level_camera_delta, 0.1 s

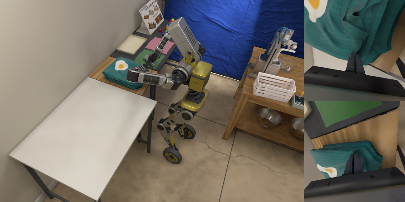R -13 1302 1653, -45 87 22, 78 50 -37, 3. L -115 1303 1454, -45 87 22, 78 50 -37, 3. Base. Camera 1385, 3 73 68, 100 -4 0

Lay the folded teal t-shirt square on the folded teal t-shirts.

R500498500501500502502 L500498500501500502502 B500500500
